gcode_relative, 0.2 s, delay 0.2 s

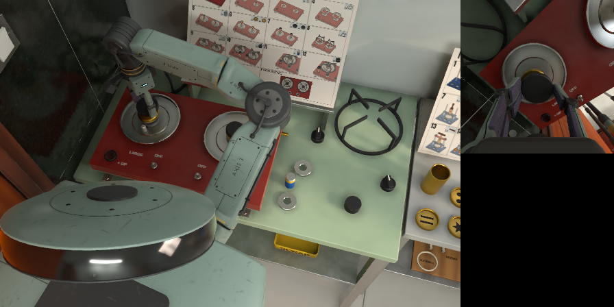R 588 314 912, 0 0 -100, -53 -85 0, 59. Base. Camera 32 -237 1918, 43 24 -87, 41 -91 -5

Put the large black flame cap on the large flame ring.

G91 G1 X-0.1 Y0.4 Z-0.5 A-0.2 B0.1 C0.0 S48.8
